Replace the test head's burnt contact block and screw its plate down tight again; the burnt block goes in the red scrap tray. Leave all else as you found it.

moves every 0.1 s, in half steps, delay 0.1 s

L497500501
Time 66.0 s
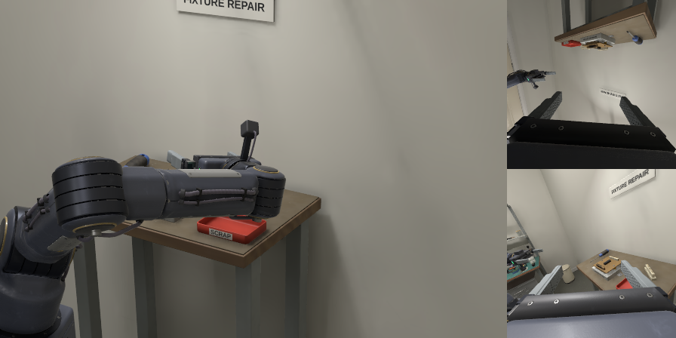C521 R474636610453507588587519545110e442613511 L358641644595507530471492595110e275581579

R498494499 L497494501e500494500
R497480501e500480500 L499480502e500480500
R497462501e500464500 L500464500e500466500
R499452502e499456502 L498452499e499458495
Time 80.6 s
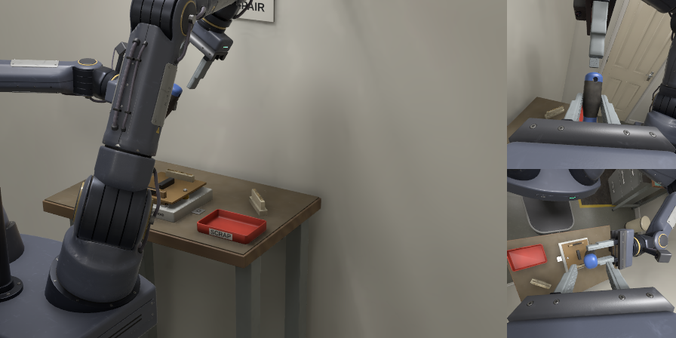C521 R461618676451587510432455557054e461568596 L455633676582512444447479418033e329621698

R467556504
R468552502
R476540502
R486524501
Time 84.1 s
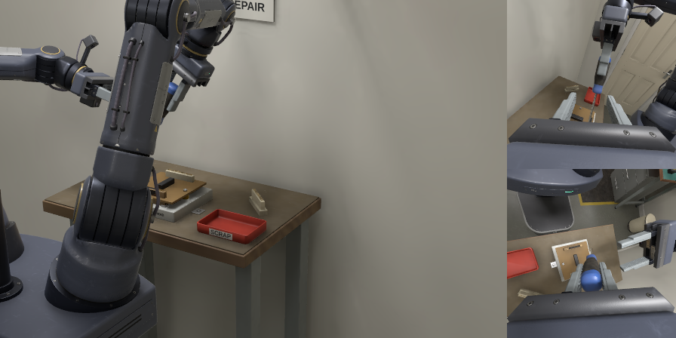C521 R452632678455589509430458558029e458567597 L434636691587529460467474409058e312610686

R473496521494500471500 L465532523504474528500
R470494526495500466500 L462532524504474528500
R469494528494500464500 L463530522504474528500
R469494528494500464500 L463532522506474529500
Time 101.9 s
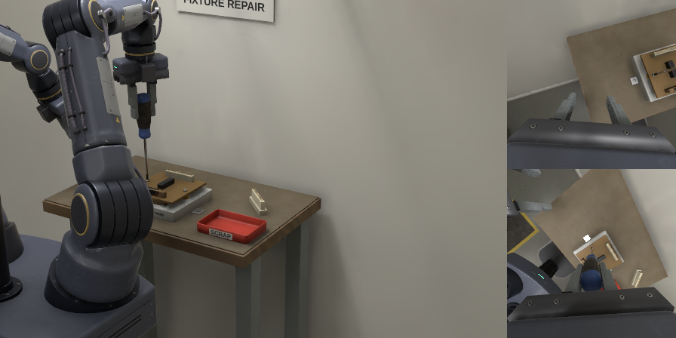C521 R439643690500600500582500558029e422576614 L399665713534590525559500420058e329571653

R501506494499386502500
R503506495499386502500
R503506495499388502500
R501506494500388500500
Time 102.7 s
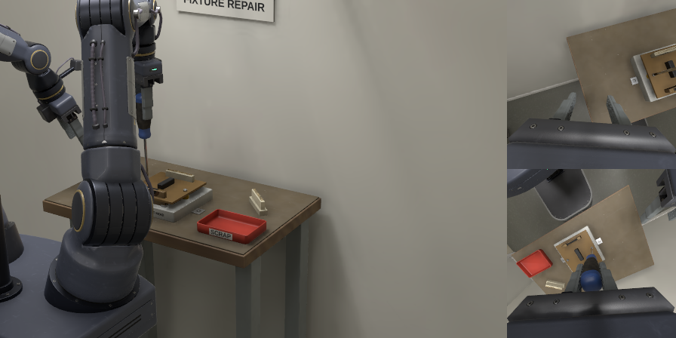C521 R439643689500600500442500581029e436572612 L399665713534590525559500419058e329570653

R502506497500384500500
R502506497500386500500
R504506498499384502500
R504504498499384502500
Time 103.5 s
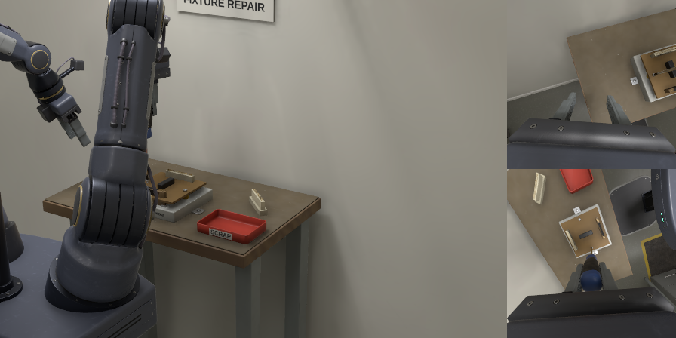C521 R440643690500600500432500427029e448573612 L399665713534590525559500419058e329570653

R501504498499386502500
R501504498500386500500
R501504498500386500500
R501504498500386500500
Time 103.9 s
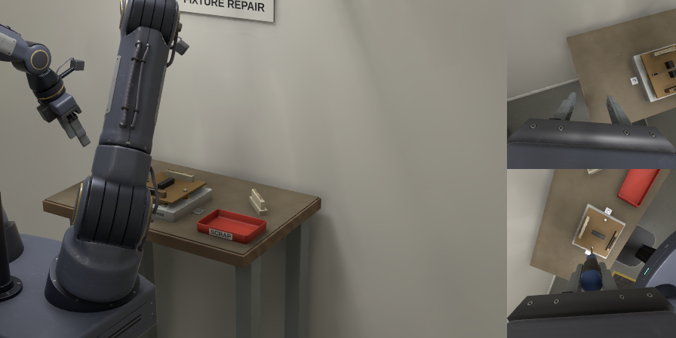C521 R440643690500600500509500400029e454574613 L399665713534590525559500420058e329570653

R501504498500388500500
R499504497500386500500
R499504497500384500500e517510506
R499504497500384500500
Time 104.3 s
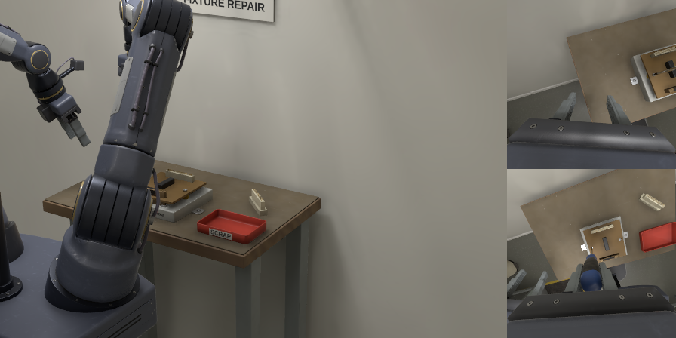C521 R440643690500600500579500439029e459576614 L399665713534590525559500420058e329570653

R499504497500394500500
R499504497500432500500
R502504497500474500500
hold
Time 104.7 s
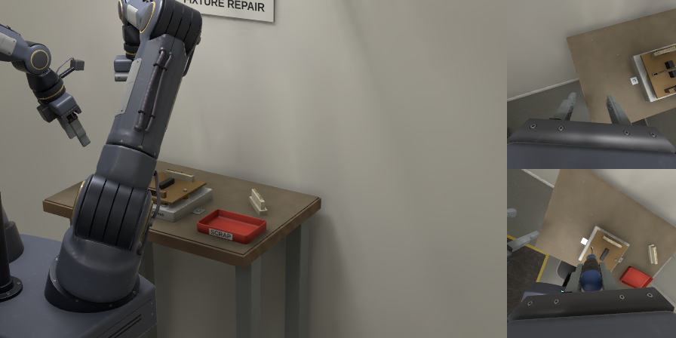C521 R439643690500600500600500505029e462578615 L399665713534590525559500419058e329570653

hold
R502492497
R502484497500508500500
R502484497500546500500
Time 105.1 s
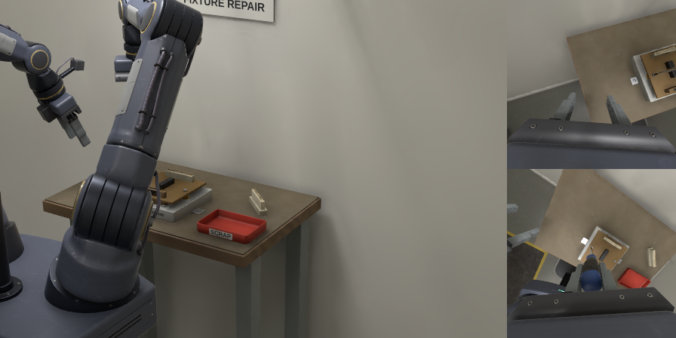C521 R439642690500600500600500507029e463578615 L399665713534591525559500420058e329570653

R501492498500588500500
R501496498500610500500
R502496497500614500500
R502498497500612500500
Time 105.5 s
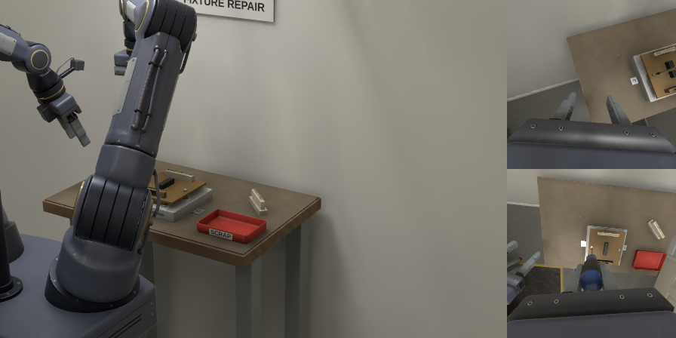C521 R440640690500600500589500455029e460577614 L399665713534591525559500420058e329570653

R502498497500612500500
R502498497500614500500
R501498494500612500500
R501498494500612500500
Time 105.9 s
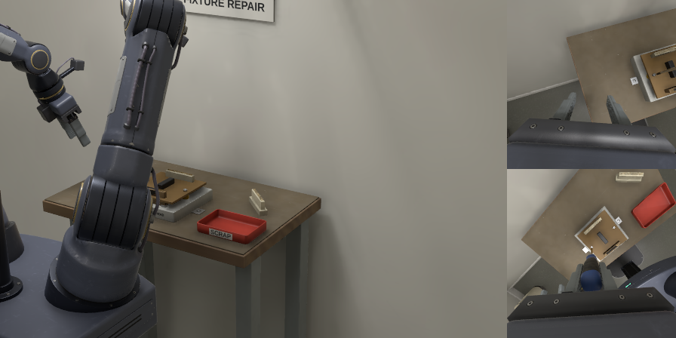C521 R440640690500600500526500404029e455575613 L399665713534591525559500420058e329570653

R500498496500614500500e470492496
R500498496500614500500
R500498496498610499500
R500498496500614500500
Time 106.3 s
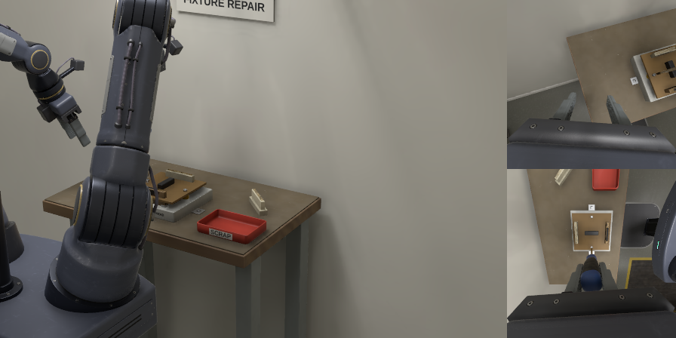C521 R440640690500600500447500415029e450573612 L399665713534591525559500420058e329570653

R498500496500612500500
R499498495500614500500
R498498496500614500500
R499498497500614500500
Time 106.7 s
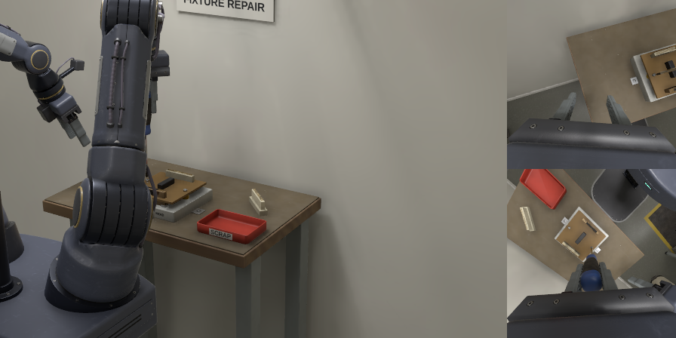C521 R440640689500600500401500483029e444572611 L399665713534591525559500420058e329570653

R499498497500614500500e467500501
R499498497500614500500
R498498496500612500500
R499498497500612500500
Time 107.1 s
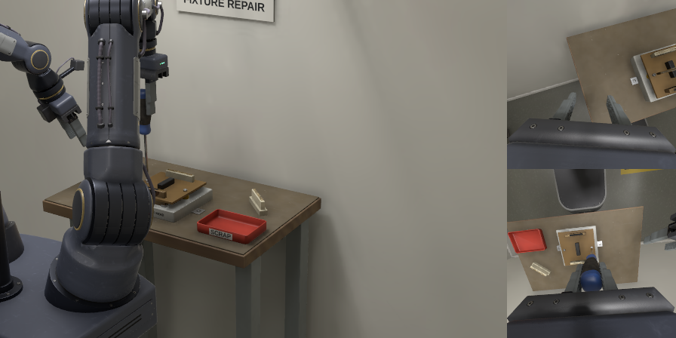C521 R439640689500600500422500562029e438572611 L399665713534591525559500420058e329570653

R498498499500614500500
R500500500500614500500
R500498500500616500500
R500498500500614500500e462510505
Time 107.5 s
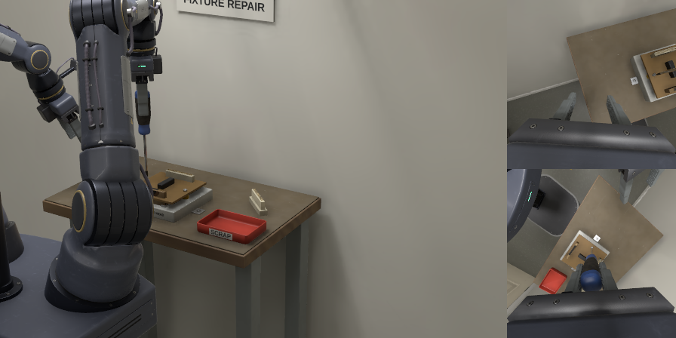C521 R439640689500600500493500600029e432572612 L399665713534591525559500420058e329570653

R501498498500614500500
R501498498500614500500
R503498499500612500500
R503498499501612498500
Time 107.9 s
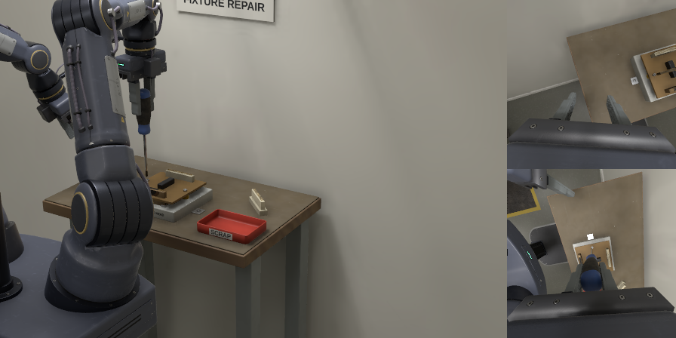C521 R439640690499600500570501571029e424574613 L399665713534591525559500420058e329570653

R501498498501604498500
R500500496500566500500
R502500497500524500500
R502498497500504500500
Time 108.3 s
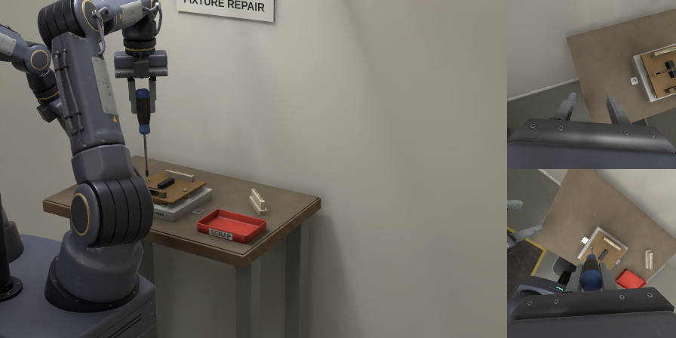C521 R439640690500600500599500510029e419577614 L399665713534590525559500420058e329570653

hold
R501500498
R501510498500500500500
R500520496500494500500
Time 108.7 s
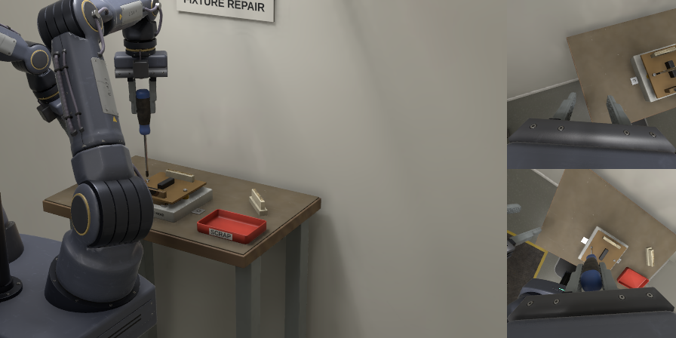C521 R439641690500600500600500508029e419577614 L399665713534590525559500419058e329570653

R500514496500454500500
R499504497500412500500
R500504496499390502500e527492498
R500504496499386502500
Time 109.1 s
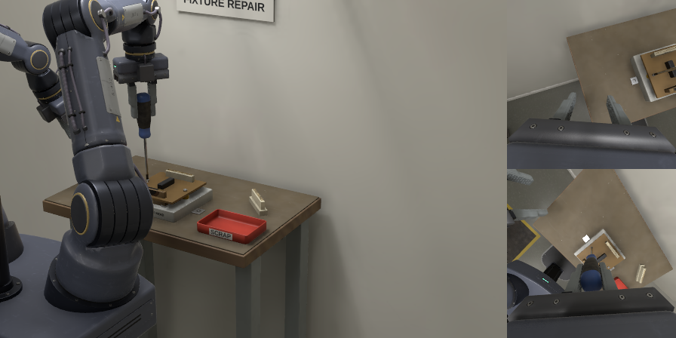C521 R439643690500600500588500548029e421576614 L399665713534590525559500420058e329570653

R499504495500384500500
R501504494500386500500
R501504494501384503500
R503504495499386502500
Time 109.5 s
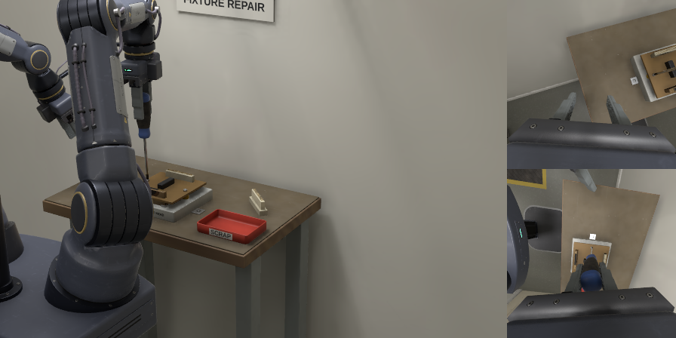C521 R439643690500600500522500597029e427574613 L399665713534590525559500419058e329570653

R500504496499386502500
R503504495499386502500
R503504495500384500500
R503504495500384500500
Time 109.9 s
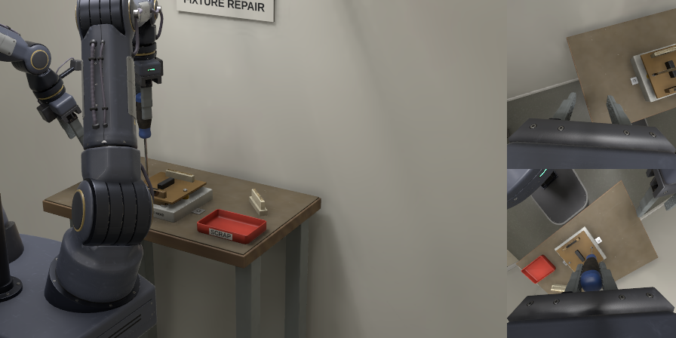C521 R439643689500600500443500582029e435572612 L399665713534590525559500419058e329570653

R502504497500384500500e527502502
R502504497499386502500
R502504497500384500500
R502504497500384500500
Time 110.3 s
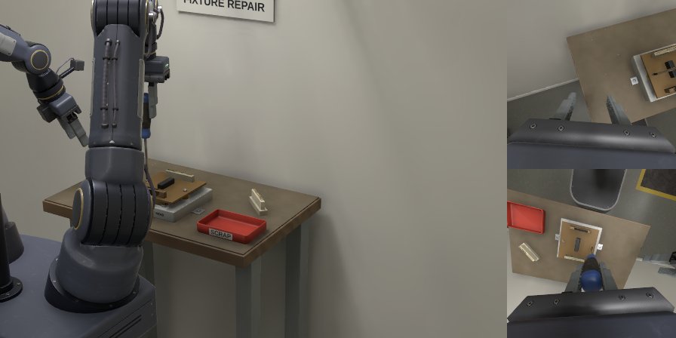C521 R440642689500600500403500523029e441572612 L399665713534590525559500419058e329571653

R504504498500388500500
R503504499499386502500
R503504499500384500500
R501504498500386500500
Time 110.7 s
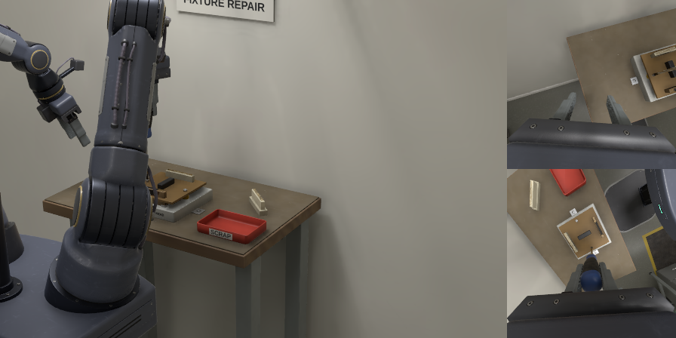C521 R440642690500600500424500435029e448573612 L399665713534590525559500420058e329571653

R501504498500386500500
R501504498500384500500e521506508
R501504498500386500500
R501504498500386500500
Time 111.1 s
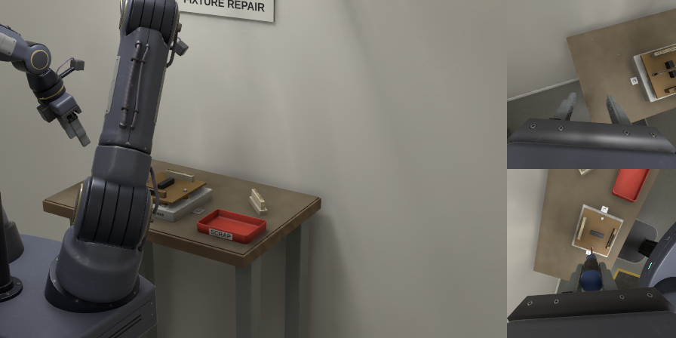C521 R440642690500600500498500400029e453574613 L399665713534590525559500420058e329570653

R499504497500386500500
R499504497500388500500
R499504497500384500500
R499504497500384500500
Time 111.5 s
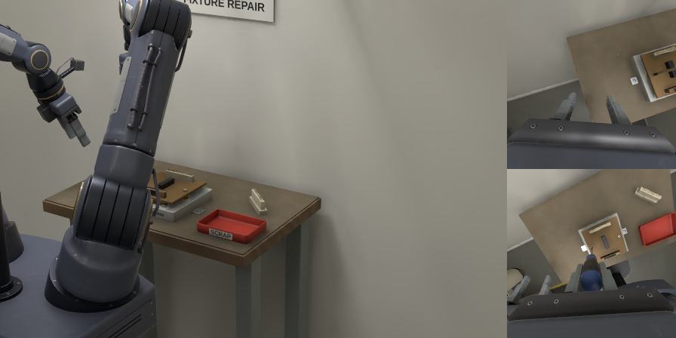C521 R440642690500600500572500431029e458576614 L399665713534590525559500419058e329570653

R499504497499384502500
R499504497499390502500
R499504497500432500500
R500504496500474500500
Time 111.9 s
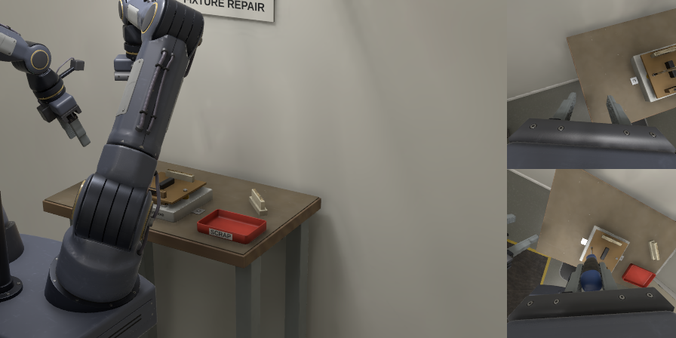C521 R439642690500600500600500502029e463578616 L399665713534590525559500420058e329570653

hold
hold
R499492497
R499482497500506500500
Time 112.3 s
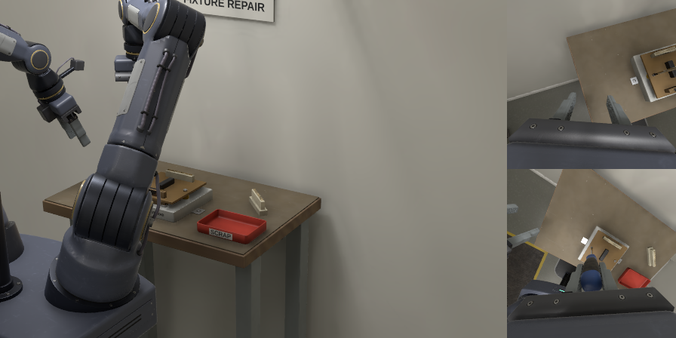C521 R439642690500600500600500507029e464579616 L399665713534590525559500420058e329570653

R502482497500542500500
R502492497500582500500
R502498497500604500500
R501498498500604500500e475488494
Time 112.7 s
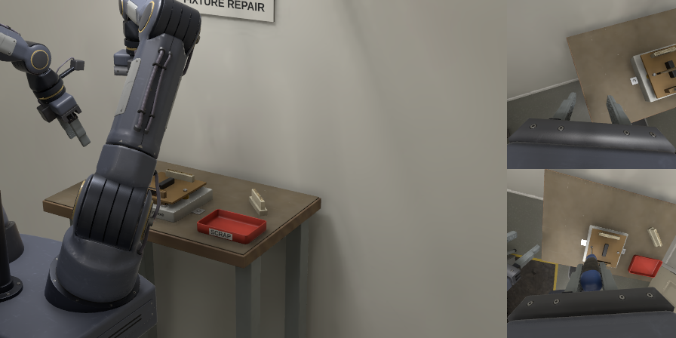C521 R439640690500600500595500468029e462578615 L399665713534590525559500420058e329570653

R504498498500606500500
R502498497500604500500
R502498497500608500500
R502498497501606498500
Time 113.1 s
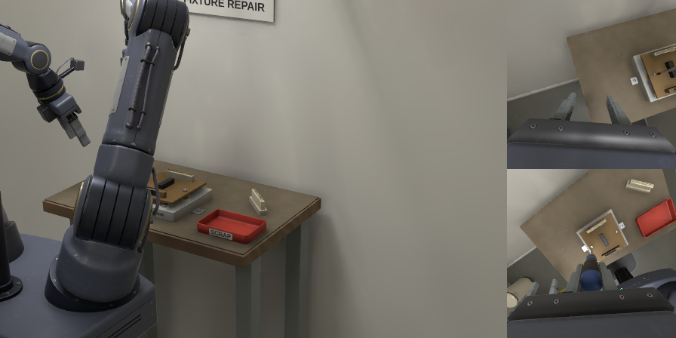C521 R440640690499600500544500410029e457575614 L399665713534591525559500420058e329570653

R500498496500606500500
R501498494500606500500
R503498495498606499500
R500498496498608499500
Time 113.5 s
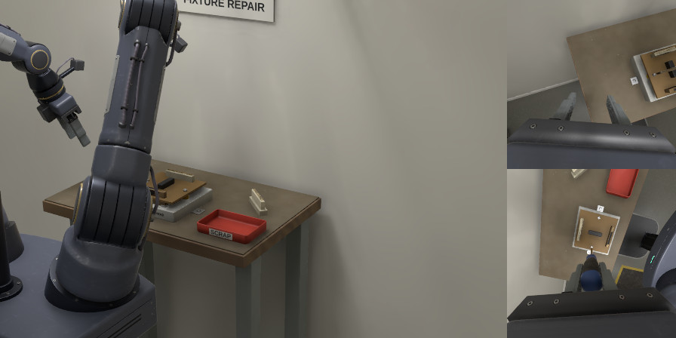C521 R440640690500600500467500405029e453573613 L399665713534591525559500420058e329570653

R498498496500606500500
R499498495500604500500e471496494
R500498496500606500500
R499498497500606500500
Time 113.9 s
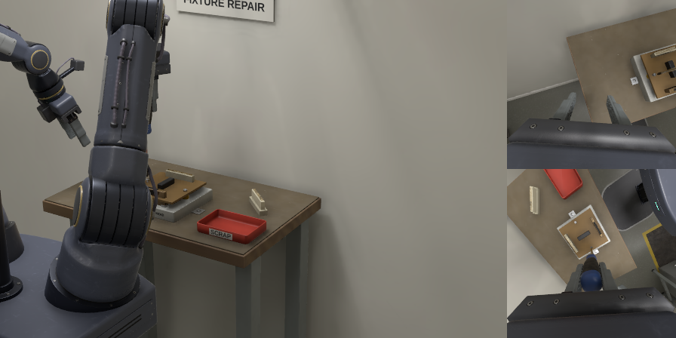C521 R440640689500600500415500447029e448572612 L399665713534591525559500419058e329570653

R499498497500606500500
R498498496500606500500
R498498496500606500500
R499498497500606500500
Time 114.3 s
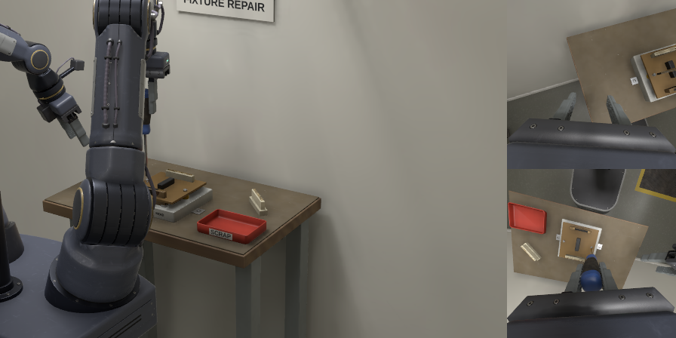C521 R439640689500600500405500532029e442572611 L399665713534591525559500420058e329570653

R499498497500606500500
R499498497500604500500
R499498497500604500500
R499498497500598500500e465504504
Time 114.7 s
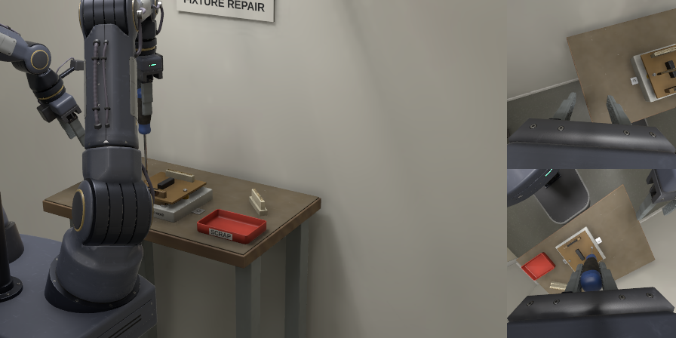C521 R439640689499600500448500585029e437572611 L399665713534591525559500420058e329570653

R501498498500562500500
R499498497501522498500
hold
hold
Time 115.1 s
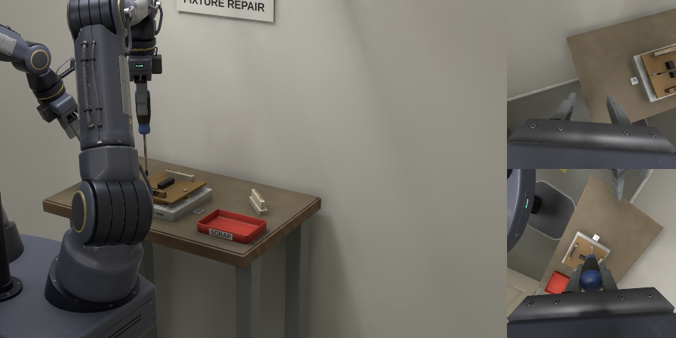C521 R439640689500600500493500600029e432572612 L399665713534591525559500420058e329570653

R503512499
R503524499500492500500
R502518497499454502500
R500506496500412500500
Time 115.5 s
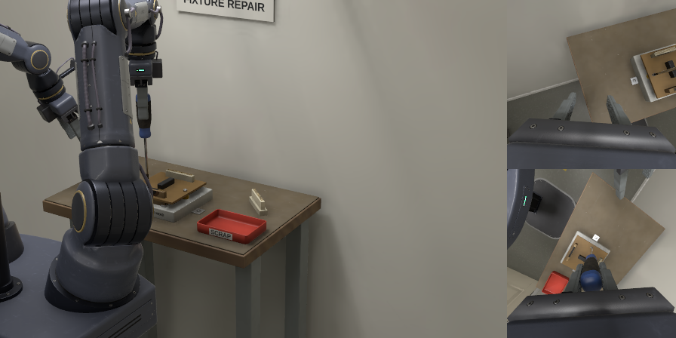C521 R439642690500600500491500600029e432573612 L399665713534591525559500419058e329570653

R502506497500390500500
R502506497499386502500
R502506497499386502500
R502506497500384500500
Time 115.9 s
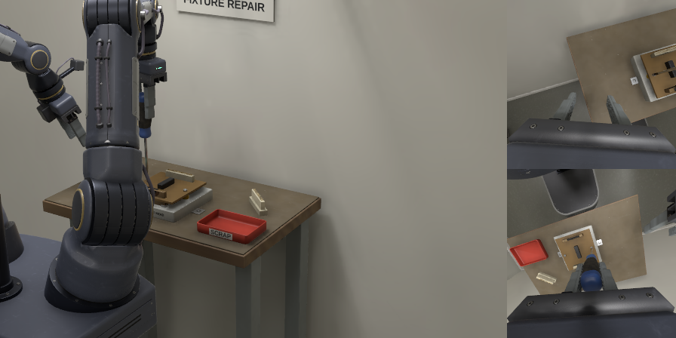C521 R439642690500600500428500569029e438572612 L399665713534590525559500420058e329570653

R502508497500386500500
R504508498500384500500
R504508498500386500500
R504508498500388500500
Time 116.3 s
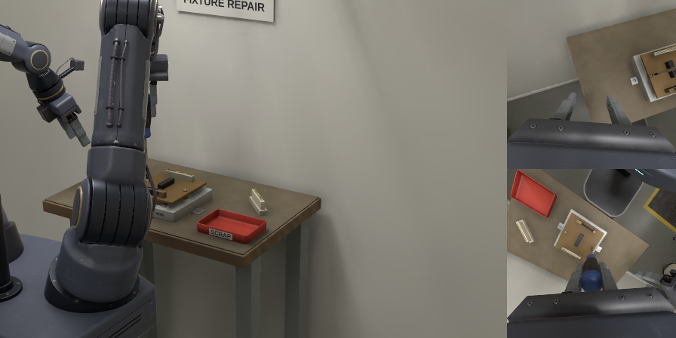C521 R440642690500600500402500481029e445572612 L399665713534590525559500419058e329570653

R504508498500386500500
R503508499500386500500e522506506
R501508498500386500500e520506505
R501508498500386500500e523508505
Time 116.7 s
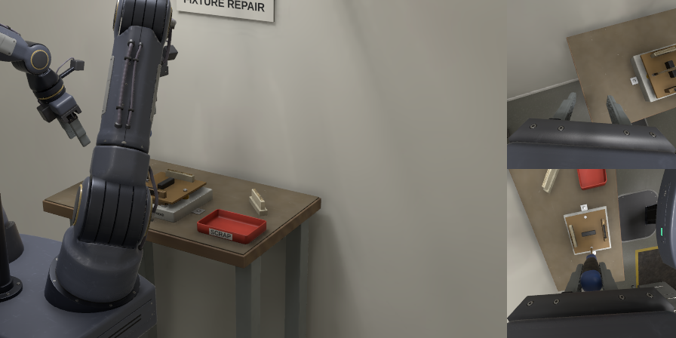C521 R440642690499600500448499415029e451573613 L399665713534590525559500420058e329570653

R501508498500384500500
R501508498500394500500
R501508498500432500500
hold
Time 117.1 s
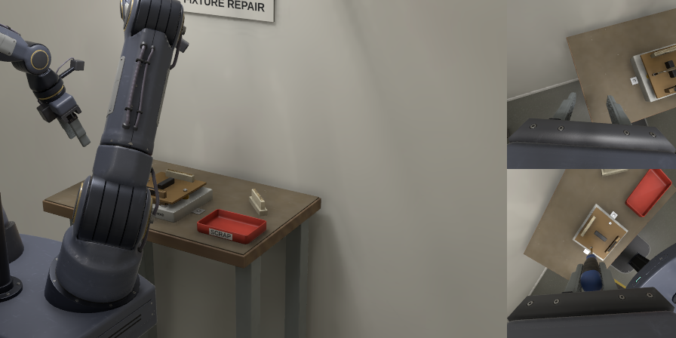C521 R440642690500600500517500401029e455575614 L399665713534590525559500419058e329570653

hold
hold
R502502497500506500500
R501498498500510500500
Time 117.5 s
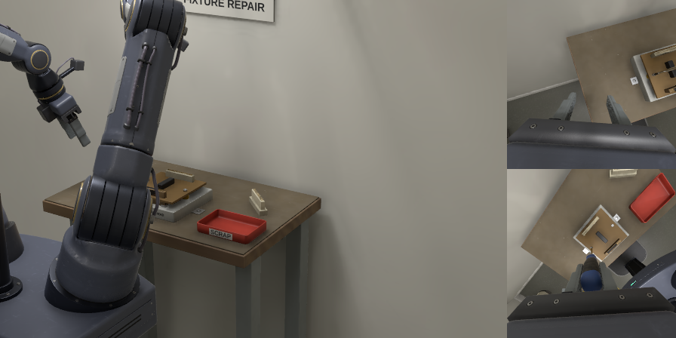C521 R440642690500600500527500404029e456575614 L399665713534590525559500420058e329570653

R501492498
R500484496501504498500
R504470493503508499500
R513460489502516501500
